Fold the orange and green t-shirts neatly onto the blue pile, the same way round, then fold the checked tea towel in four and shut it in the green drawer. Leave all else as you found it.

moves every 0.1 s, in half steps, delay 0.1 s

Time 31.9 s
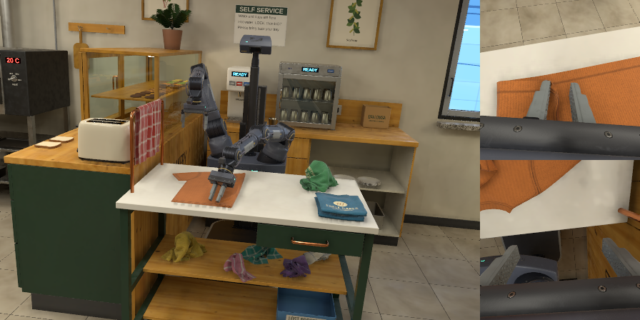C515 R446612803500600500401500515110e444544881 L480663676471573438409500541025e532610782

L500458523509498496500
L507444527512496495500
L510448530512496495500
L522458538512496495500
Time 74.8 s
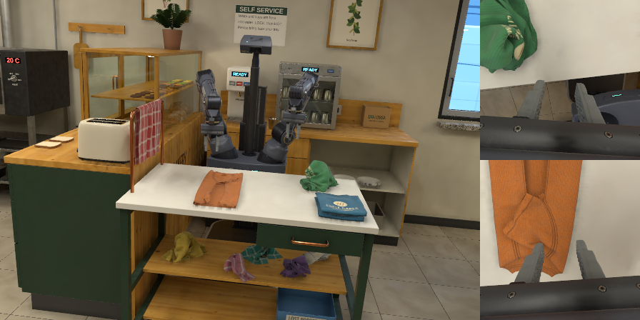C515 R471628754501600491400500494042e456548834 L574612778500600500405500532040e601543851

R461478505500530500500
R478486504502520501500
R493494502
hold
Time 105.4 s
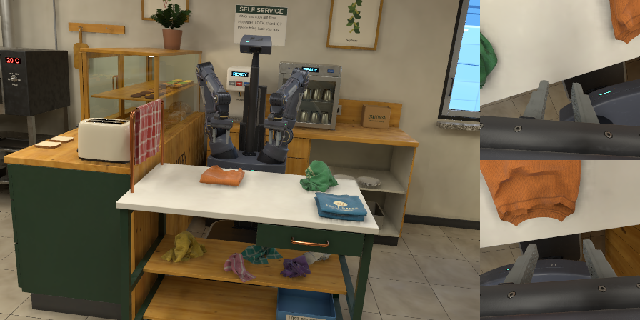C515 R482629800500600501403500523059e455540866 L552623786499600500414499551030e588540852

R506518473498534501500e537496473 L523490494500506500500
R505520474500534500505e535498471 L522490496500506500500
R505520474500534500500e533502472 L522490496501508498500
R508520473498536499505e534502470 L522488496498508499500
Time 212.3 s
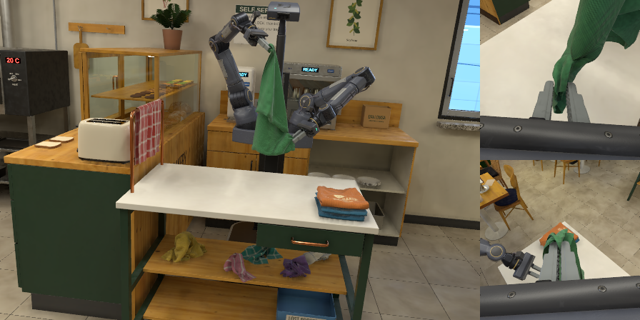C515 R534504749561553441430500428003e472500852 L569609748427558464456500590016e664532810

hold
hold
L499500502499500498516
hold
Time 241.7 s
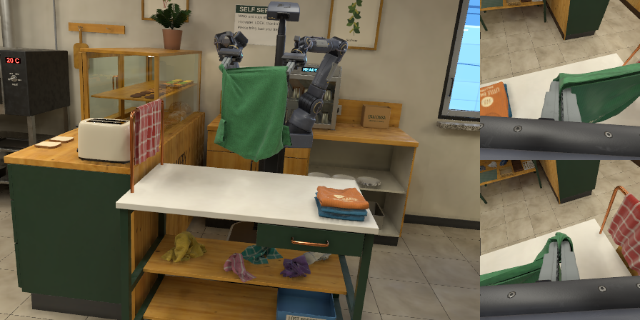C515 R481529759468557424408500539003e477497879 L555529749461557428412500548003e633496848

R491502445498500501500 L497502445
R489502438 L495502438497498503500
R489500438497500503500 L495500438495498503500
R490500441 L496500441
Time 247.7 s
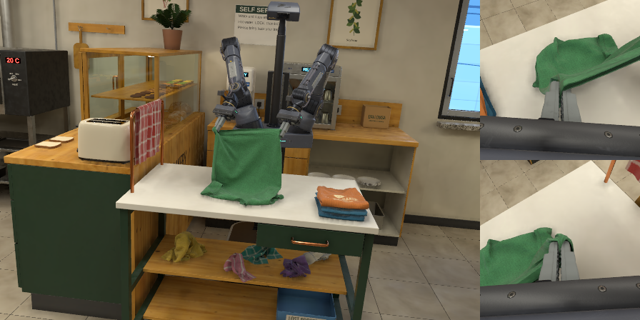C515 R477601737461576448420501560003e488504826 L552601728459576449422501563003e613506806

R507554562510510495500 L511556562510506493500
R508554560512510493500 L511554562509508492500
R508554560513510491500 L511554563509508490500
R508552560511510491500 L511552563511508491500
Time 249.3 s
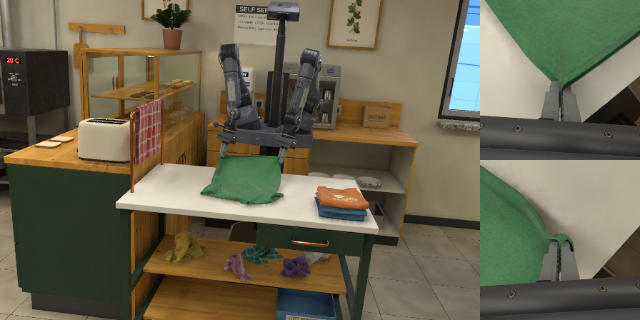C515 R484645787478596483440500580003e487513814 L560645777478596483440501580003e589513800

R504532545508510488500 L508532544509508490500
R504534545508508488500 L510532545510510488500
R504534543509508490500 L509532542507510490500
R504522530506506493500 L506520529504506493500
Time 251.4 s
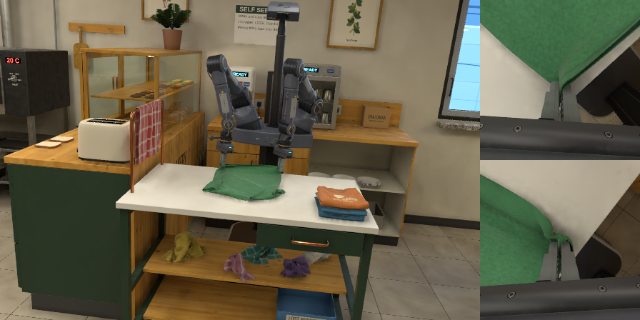C515 R486662803492600496448500586003e473527808 L564662794492600495447500585003e570525797

hold
L502498501
hold
hold
R501500502500500500505 L502500501500502500510
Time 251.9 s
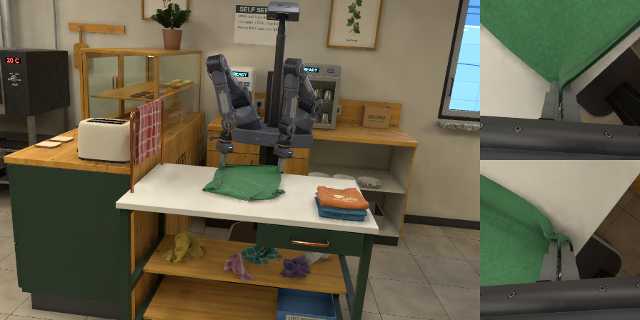C515 R486662804493600496448500586003e473527808 L564662794492600495447500585003e570525797

R504500501500500500508 L502500501500502500508
R506498502 L501498502
R506498502499500502510 L501498504500500500514
R505498504
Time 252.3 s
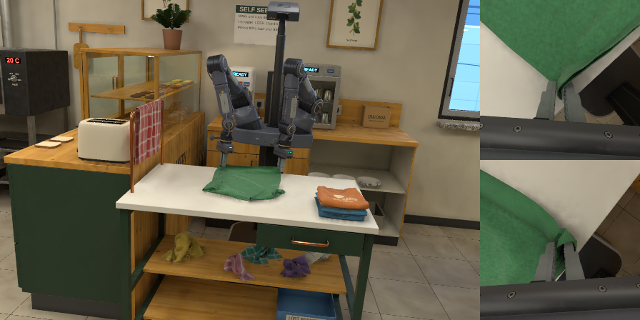C515 R486662804492600496448500586016e473527808 L564662794492600496448500585011e570525797

R508500502500500500505 L499500502500500500511
R508500502 L499500502
R506496502 L501496502
R503484503 L503484503
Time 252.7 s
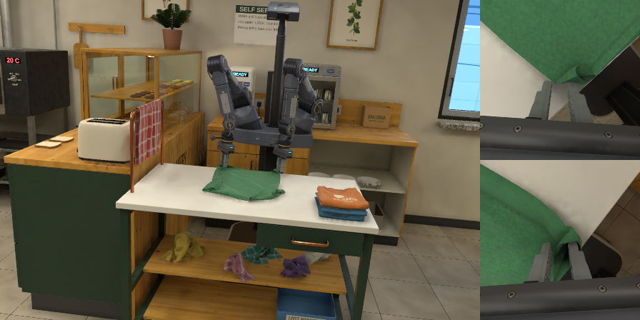C515 R488662804492600496449500586021e473527807 L564662794493600496448500585022e570525797

R501470502 L503472503
R501466502 L503466503
R501466504 L504464501
R501464504 L504464499
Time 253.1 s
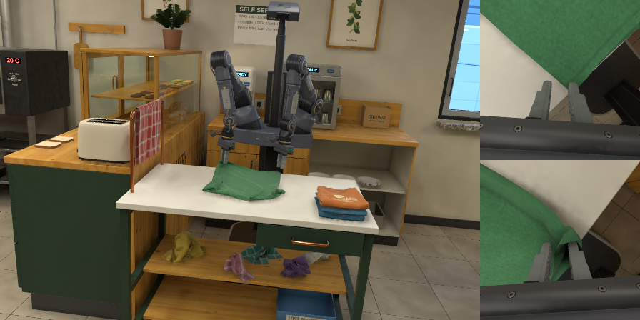C515 R487655804492600496449500586021e478520811 L564655794492600496448500585022e575518801

R501464502 L504466501
R501466502 L504466501
R498466499500498500503 L506466495500498500503
R490470478500486500500 L512468474500492500500
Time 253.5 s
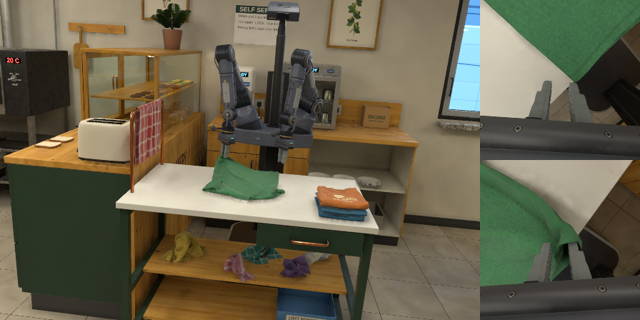C515 R487648804492600496448500586021e482514816 L565648794493600496448500585022e580514804

R484472456500474500505 L519472449500484500505
R480474446500468500500 L521474435500480500500
R480474446500468500500 L520476437500480500500
R481472444500468500500 L522474438498480499500
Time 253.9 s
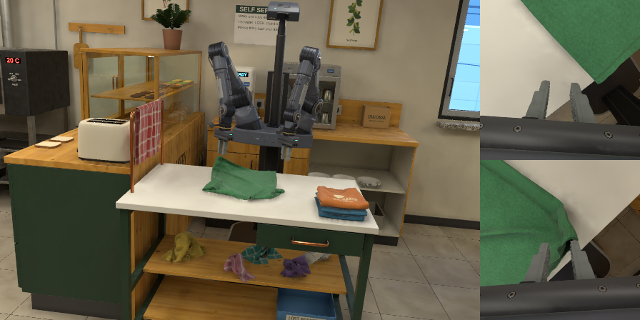C515 R483642794493600494433500574026e473512824 L568642782493600495438500578027e590510804

R481472444500468500504 L522474438498480499504
R481474444500468500500 L522474438500480500500
R481474444500468500500 L523472436500480500503
R481474444500468500500 L523472436500480500500
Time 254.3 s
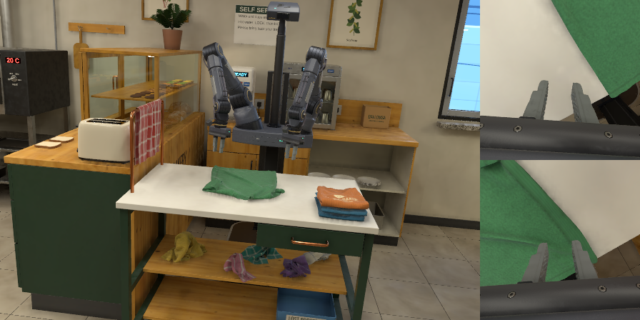C515 R478636780495600493416500554030e464514828 L573636766494600494425500567034e599509802

R481474444499468502505 L522474438500480500500
R481474444498468501500 L522474438500480500500
R481474444498468499500 L522474438498480499504
R479472444500468500500 L523474436498480499500
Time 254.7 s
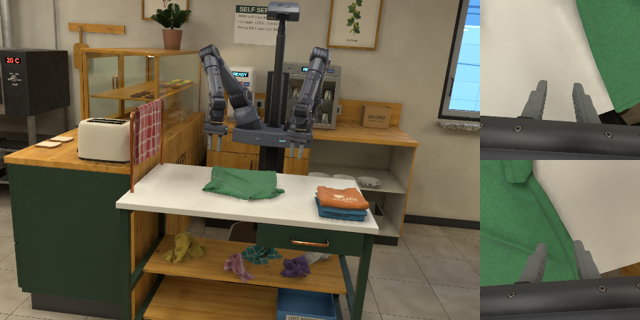C515 R474631769497600492406500535035e462517828 L577631754495600493417500556038e602510801

R480472446500468500504 L522476438500480500500
R481472444500468500500e481528486 L522474438500480500500
R481476449500470500500 L522474440498482499500
R490486470499482502500 L512484464498490499500
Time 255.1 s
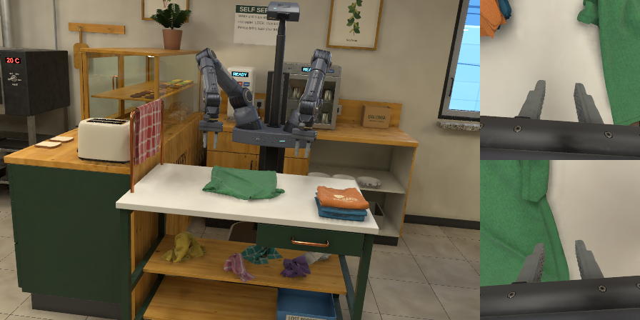C515 R469625757499600492401500512039e458521826 L582625739496600492410500543038e604513798

L505494491500496500503
R502496501
hold
L499500502
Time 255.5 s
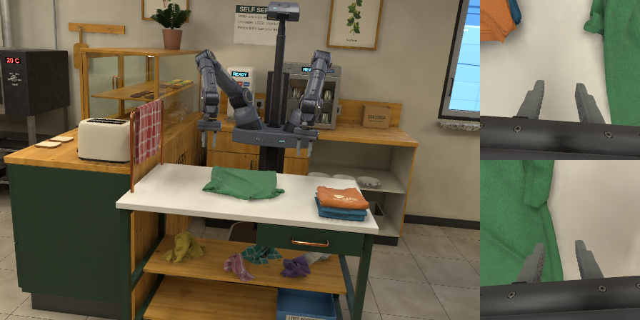C515 R468624754499600492400500507039e457523824 L583624736497600492408500540041e604514797

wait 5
R504500501
hold
R503498503
hold
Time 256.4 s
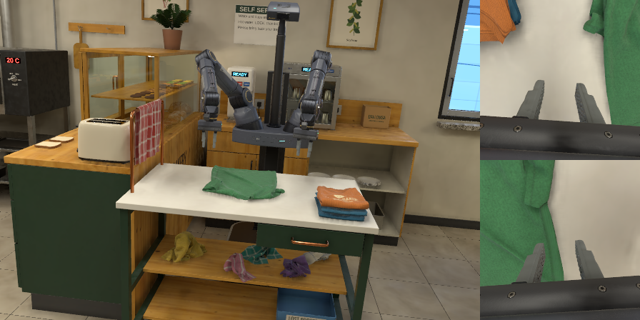C515 R469624754499600492400500507039e457523824 L583624736497600492408500540041e604514797

hold
B500499500
B500490500
B500476500
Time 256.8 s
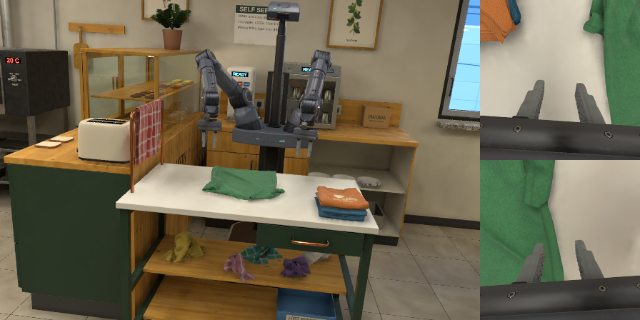C515 R469624754499600492400499507039e457523824 L583624736497600492408500540041e603514797

B501462500
B501458499
B501462499
B500475500
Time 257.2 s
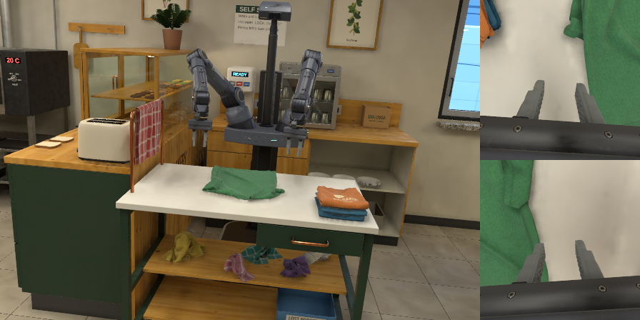C515 R454624756499600492400500507039e443523826 L568624738497600492408500540041e589514799

hold
hold
hold
hold
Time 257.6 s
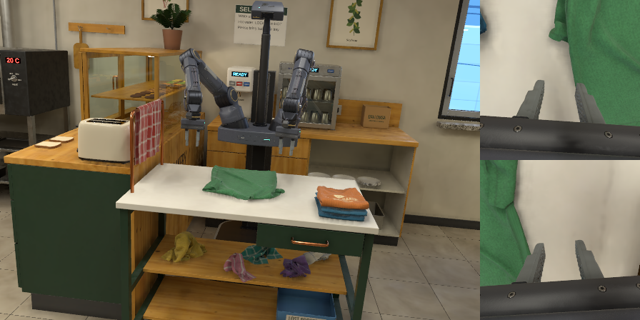C515 R449624757499600492400500507039e437523827 L563624739497600492408500540041e584514799

hold
hold
hold
hold
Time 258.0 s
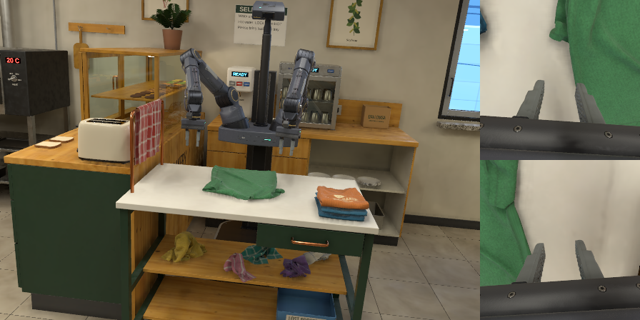C515 R448624757499600492400500507039e437523827 L562624739497600492408500540041e583514799

R501500502 L501502502
R501510502e501514498 L501510502e499514498
R501526502e501530498 L501526502e501530498
R501542502e499544496 L501540502e499544498
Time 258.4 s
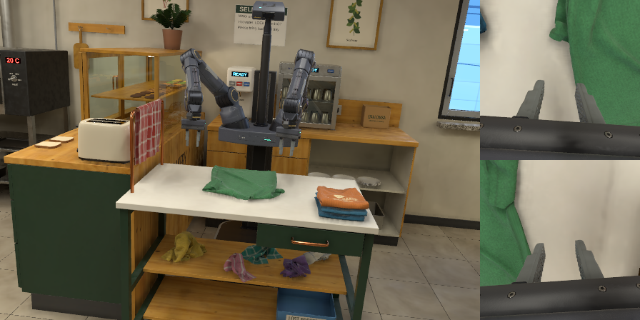C515 R449625757499600492400500507039e437524827 L562625739497600492408500540041e583515799

R500550500e500548494 L500550500e498548493
R499548502e500548494 L499548502e498548493
R501542502e499546498 L501544502e499546496
R501538502e501544498 L501540502e501542498
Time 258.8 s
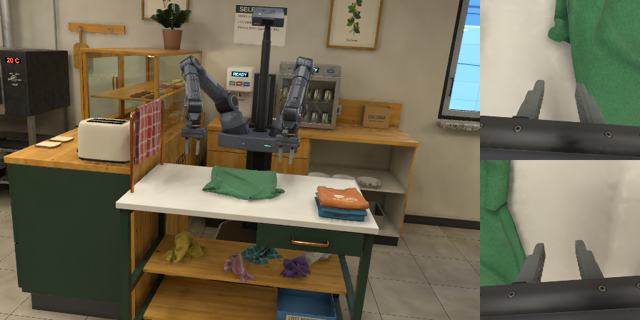C515 R448636757499600492400500507039e437534826 L562636739497600492408500540041e583524799

R501538502e501542498 L501538502e499542498
R502538501e501542498 L502538501e499542498
R502536501e501542498 L502536501e501542498
R501530502e501540502 L501530502e501540502
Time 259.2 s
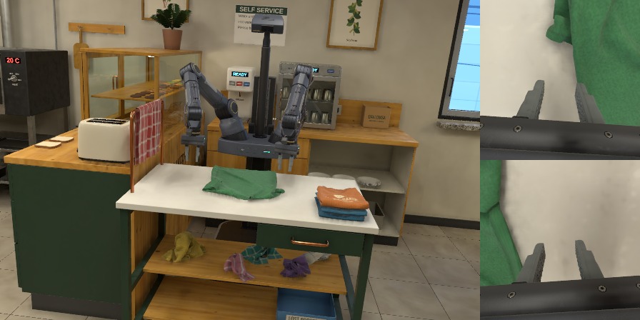C515 R449645757499600492400500507039e437543826 L562645739497600492408500540041e583533799

R501516502e501528504 L499516502e501526504
hold
hold
hold
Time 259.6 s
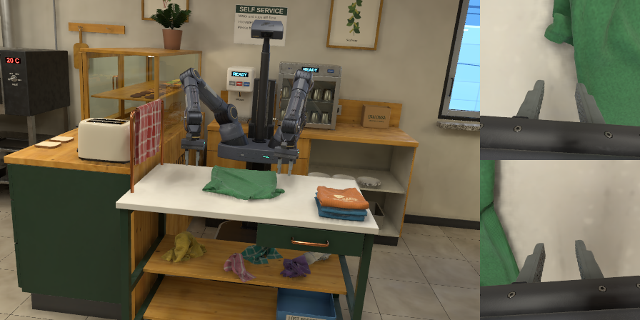C515 R449649757499600492400500507039e437548827 L562649739497600492408500540041e583539800

hold
R505500497 L502500499500500500497
R527500479498502501500 L499502487498494501500
R552502457494504500500 L497506474496488501500
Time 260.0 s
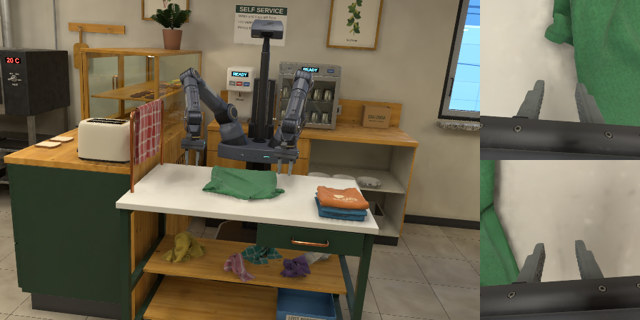C515 R449649756499600492400500507039e437548826 L562649739497600492408500540041e583539799

R564502445494504500500 L499506468496486501500
R564504445494504500500 L498506470496486501496
R564502445492504500500 L498506470495486503500
R562502445492504500500 L497506468495488503500
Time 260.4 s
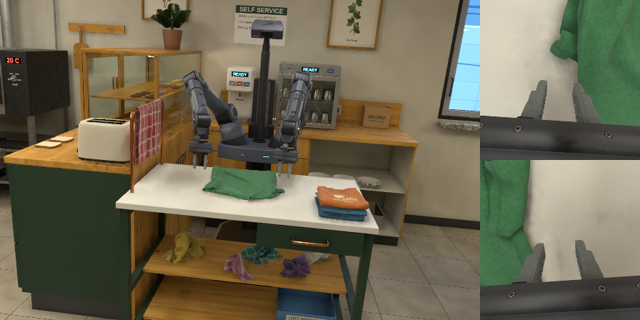C515 R461650745498599488400500510039e443551817 L562651732497599489405501531034e581542797

R562502445494504500500 L497506468496488501500
R564504445494504500500 L496506470494486500496
R563504447491506502500 L496504470494486500500
R560502451491504502500e540528462 L496504470495488503500
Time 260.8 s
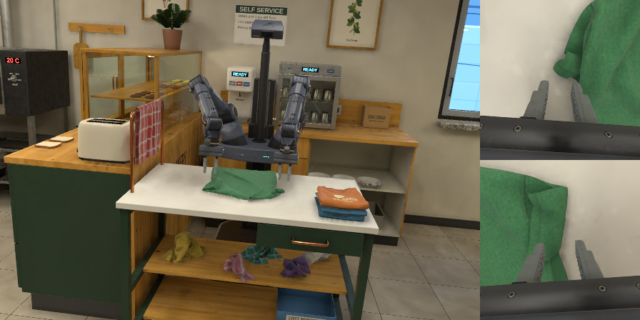C515 R474651733498599483401500513039e452556808 L561652725497599485402500521030e578545793

R535500471496502501500 L499504483498492501500
hold
hold
R499498502
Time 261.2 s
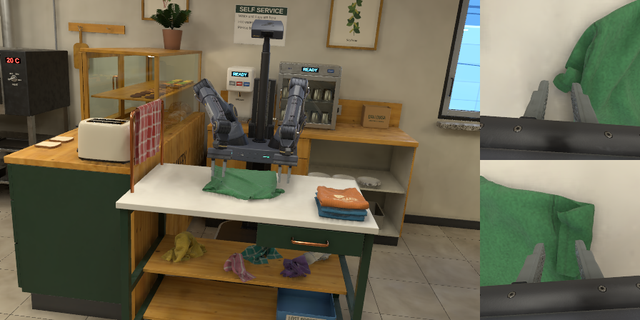C515 R482652726497598480401500515039e457559803 L560653721498599483401500515030e577548792

R500500500 L500500500
R498514499 L499512502
R498526499 L499526504
R498532499 L499534504
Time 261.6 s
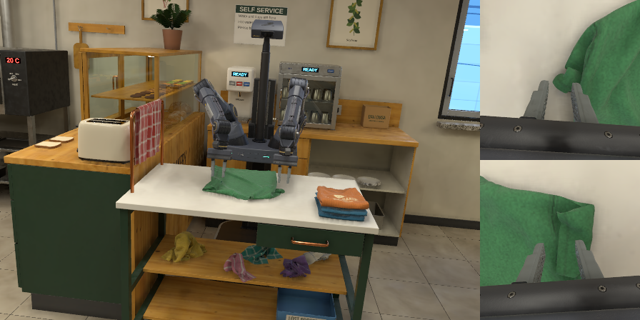C515 R482653725497598480401500515039e457560802 L560654721498599483401500515030e577548791

R498532499 L499532504
R498524499 L499524504
R500514500 L501520504
R501512502 L501518502
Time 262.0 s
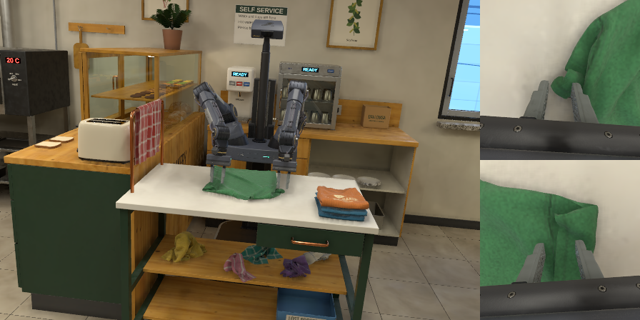C515 R482660725497598480401500515039e458563800 L559661721498599483401500515030e576551789

R501512502 L502516501
R501512502 L500516500
R499510502 L499516502
R499506502500500500497
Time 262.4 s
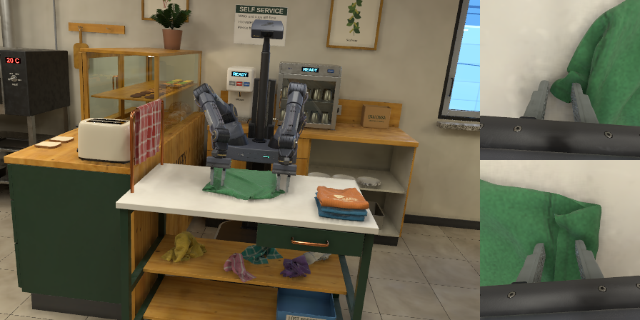C515 R482663725497598480401500515039e458565799 L560665721498599483401500515030e575554787

R499500502500500500490 L501506502500500500496
R499498502500500500490 L499506502
R498498501500500500490 L499506504500500500490
R498500501500500500496 L497506503500500500490
